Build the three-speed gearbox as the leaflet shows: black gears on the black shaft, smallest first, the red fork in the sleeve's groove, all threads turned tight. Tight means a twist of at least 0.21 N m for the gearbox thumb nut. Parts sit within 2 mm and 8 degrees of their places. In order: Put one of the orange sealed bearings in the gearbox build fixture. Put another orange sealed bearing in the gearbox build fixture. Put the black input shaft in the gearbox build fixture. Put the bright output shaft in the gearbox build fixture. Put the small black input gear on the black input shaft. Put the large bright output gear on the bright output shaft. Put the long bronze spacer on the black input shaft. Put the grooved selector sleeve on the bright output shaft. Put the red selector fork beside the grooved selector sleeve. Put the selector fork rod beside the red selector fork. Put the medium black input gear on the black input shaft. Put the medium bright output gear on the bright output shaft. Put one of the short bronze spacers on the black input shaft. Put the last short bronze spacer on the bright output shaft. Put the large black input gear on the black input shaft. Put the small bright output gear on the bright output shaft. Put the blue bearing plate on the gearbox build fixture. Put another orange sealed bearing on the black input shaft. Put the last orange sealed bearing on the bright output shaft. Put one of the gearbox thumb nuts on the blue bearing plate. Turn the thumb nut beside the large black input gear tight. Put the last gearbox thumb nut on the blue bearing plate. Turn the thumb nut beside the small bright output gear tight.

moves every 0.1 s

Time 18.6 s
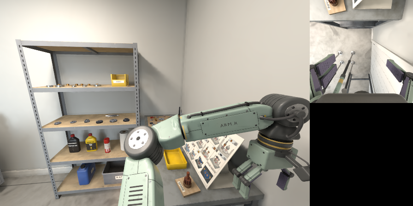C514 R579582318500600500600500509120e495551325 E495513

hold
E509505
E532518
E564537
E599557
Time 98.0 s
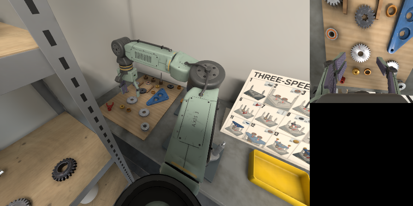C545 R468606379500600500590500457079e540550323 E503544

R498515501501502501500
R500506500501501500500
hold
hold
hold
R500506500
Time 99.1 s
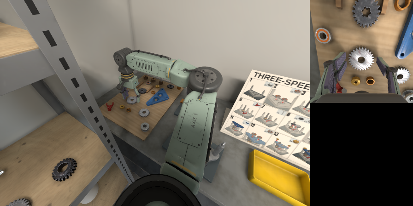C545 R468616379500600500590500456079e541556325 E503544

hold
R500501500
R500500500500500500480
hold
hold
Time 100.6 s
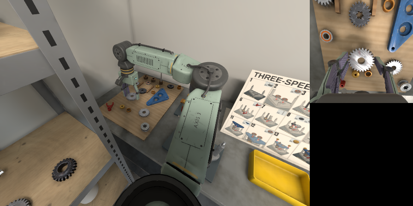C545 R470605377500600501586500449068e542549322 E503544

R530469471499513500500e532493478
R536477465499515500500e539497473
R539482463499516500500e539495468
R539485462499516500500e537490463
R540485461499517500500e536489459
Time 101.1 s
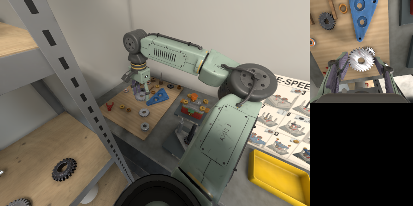C545 R488593360500600501570501428068e561545306 E503544

R539485461499518500500e533490457
R538485462499518500500e529491455
R539486462499518500500e527492452
R539486463499518500500e525494450
R539485463499518500500e522496448
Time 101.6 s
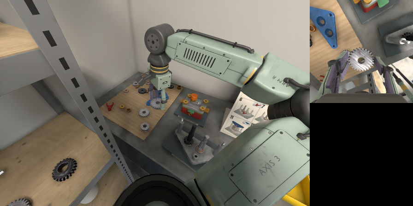C545 R508586340500600501544501410068e576541282 E503544

R539485462499519500500e519498446
R538485462499518500500e516499446
R538486462499518500500e514504448
R539486463499517500500e513511451
R540485462499517500500e510513449
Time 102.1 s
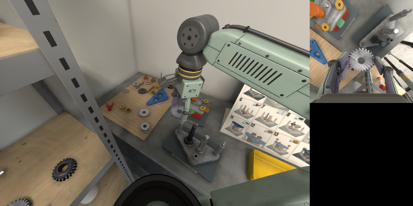C545 R528579320500600501512501401068e585543253 E503544

R539485463499516500500
R538486463499515500500
R534493467499513500500e494500445
R527503473499511500500e490497451
R517517484499509499500e494502467
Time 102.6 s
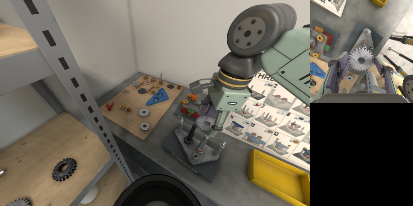C545 R546574302500600500487500401068e584545227 E503544

R508528493500507499500
R502526499500505500500
R500517500500504500500
R500507500
hold
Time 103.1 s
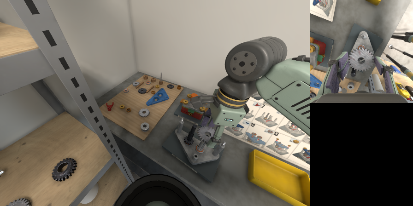C545 R548585301500600500479500402068e584549222 E503544

hold
hold
R501502500
R501506500500499500500
R501511499
R500514499
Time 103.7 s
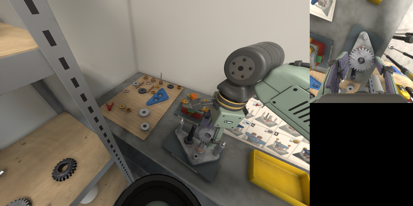C545 R548588301500600500480500402068e585551222 E503544

R500517500
R500518500
R500519500
R500520500
R500525500
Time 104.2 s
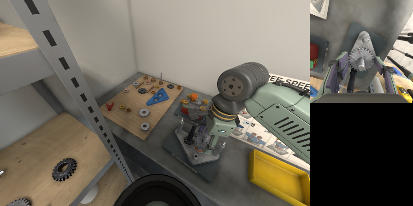C545 R548598301500600500480500402068e586556221 E503544

R500526500e502510497
R500522500
R500515500
R500511500
R500507500
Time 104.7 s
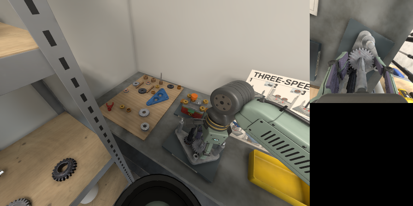C545 R548608301500600500480500402068e587560220 E503544

R500504499
hold
hold
R500500500500500500500
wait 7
R500500500500500500510
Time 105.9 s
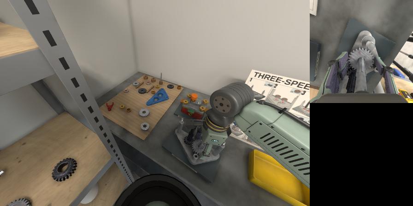C545 R548609301501600501480501402068e587561220 E503544

R500500500500500500507
hold
hold
R500498500
R500492500
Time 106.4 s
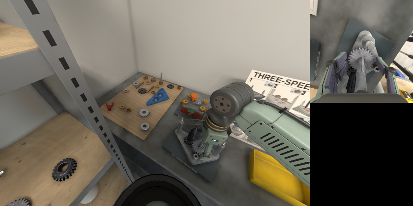C545 R548608301501600501480501402075e587561220 E503544

R500483500
R501467500
R501453501499499501500
R500445505
R499446513500498500461e494469518
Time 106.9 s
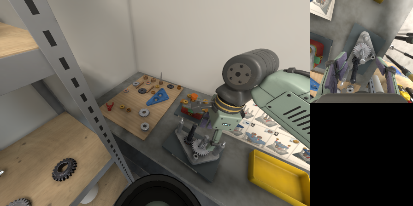C545 R548587302500600500481500402075e585553222 E503544

R498455527500498500500
R498464540500498500500
R498480550e501486554
R498491556500498500500e503498562
R498501558500498500500e501502560
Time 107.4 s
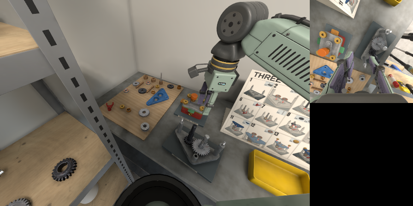C545 R547574325500600499484499401037e585543245 E503544

R498505558
R498508558501498499500
R498511558
R498515557501498499500
R498517555501498500500e487506545
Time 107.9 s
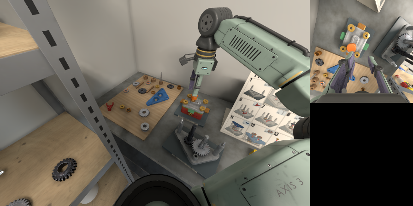C545 R546579354500600499487499401036e581544273 E503544

R498519556501498500500e485508544
R498519555501498499500e482508543
R498519555501498499500e480511543
R498519556502498500500e477512544
R498520556502498500500e473510543
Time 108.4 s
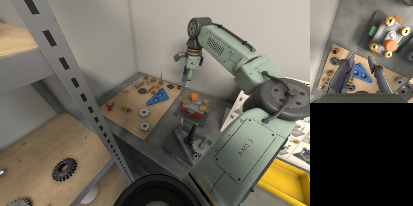C545 R546588383499600499491499400036e571548296 E503544

R498520555e468508542
R498520556501498499500e461511544
R498521553e458515543
R498527542
R499530529501499499500
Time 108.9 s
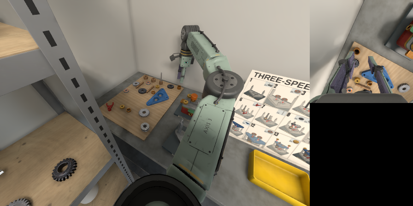C545 R545600407499600499493499400036e552555318 E503544

R501525515
R501518506
R501509502
hold
hold
hold
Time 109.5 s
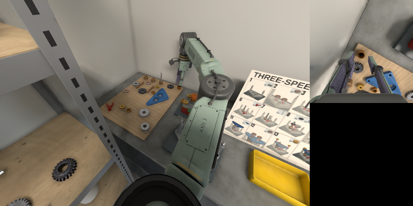C545 R545606410500600500493500400036e550560321 E503544

R500505500
R499512500
R499517500
R500518500
R500514500
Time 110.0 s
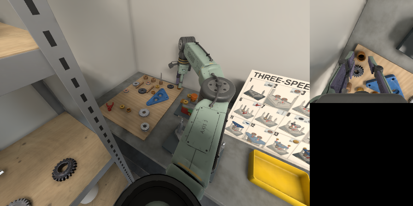C545 R544612410500600500494500400036e551563321 E503544

R501509500
hold
hold
R499500500
R499500500500500500480
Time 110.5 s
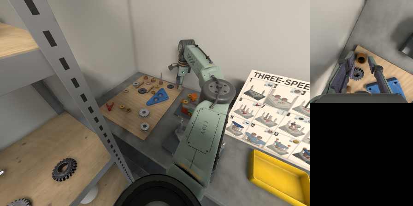C545 R545614410500600500493500400036e552564321 E503544

hold
hold
hold
hold
hold
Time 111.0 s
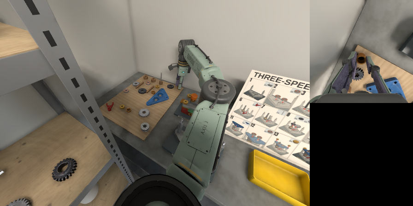C545 R545614410500600500493500400024e552564321 E503544

hold
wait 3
R500492500500499500500
R500483498500497500500e498489498
R500468492501493500500e503480494
R500459484500489500500e508476487
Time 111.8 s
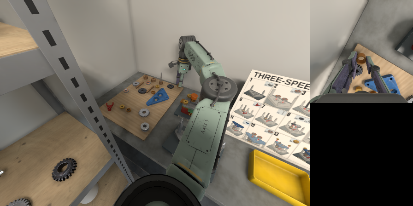C545 R544608409500600500498500400024e552559319 E503544

R499459470500486500500
R497468458500484500500
R497477450500482500500
R497483449499481501500e532488462
R497486449498481501500e528490462
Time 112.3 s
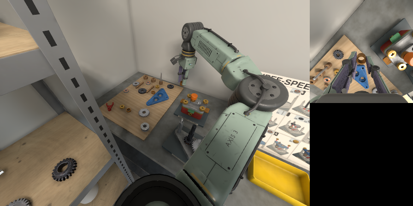C545 R543592388501600502527502404024e567550302 E503544

R497486451498481500500e524492463
R497486451499481500500e522495465
R497487452499481501500e520497465
R498488453499481501500e517498467
R498487453499481500500e515499468
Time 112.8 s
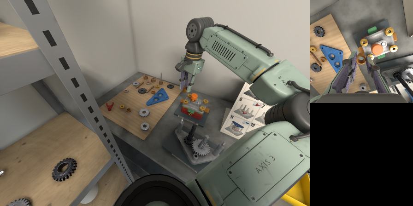C545 R541585363500600501558501418024e578547283 E503544

R497486452499480500500e514500468
R497486452499480500500e513502468
R497487452498481501500e512504469
R497487450499481501500e510503467
R497485448499481500500e506492458
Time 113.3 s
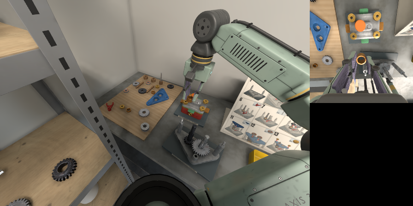C545 R540578338500600501582501443024e585548265 E503544

R497485447499481500500e504492458
R497485448499482500500e502492456
R497489451499484501500e500495457
R497499458498487501500e501502465
R498509470499490501500e501506473
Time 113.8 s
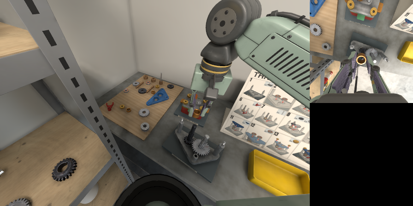C545 R538572313500600501595500469024e586545244 E503544

R499515484499493501500e500503480
R500513494499496500500e499498486
R500508499e499498495
Re500500498
hold
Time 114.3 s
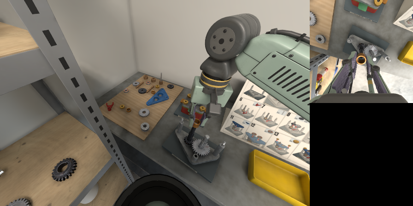C545 R538578308500600500597500476024e586545237 E503544

hold
R500502500
R500507501
R500512501
R500516500
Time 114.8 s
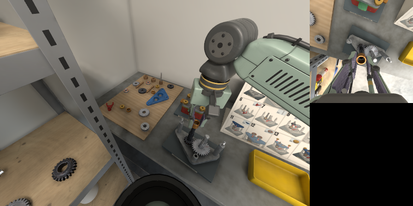C545 R538580308500600500597500476024e586547238 E503544

R500522500
R500525500e505512496
R500523500e504510496
R500518500e503508496
R500519500e504510497
